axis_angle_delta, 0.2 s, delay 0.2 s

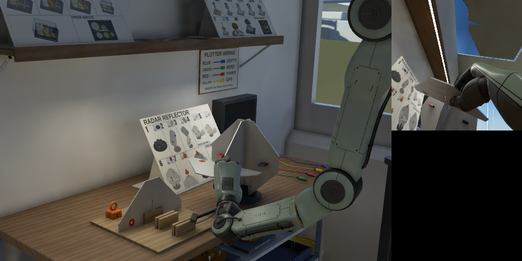R 269 -474 159, -32 -94 -12, -3 -11 99, 0, tips 19 40 150, 28 55 144, 7 55 142, -13 45 71. Base. Camera 745 990 651, -25 -94 -23, -97 25 2

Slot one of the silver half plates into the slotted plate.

position: -3.0 -2.5 0.1; rotation: -0.97 -0.15 -0.18 0.2; thumb: 0.2 3.8 -1.6; index: -0.2 -1.3 -0.8; middle: 0.0 -1.3 -0.9; ring: 0.0 0.0 0.1
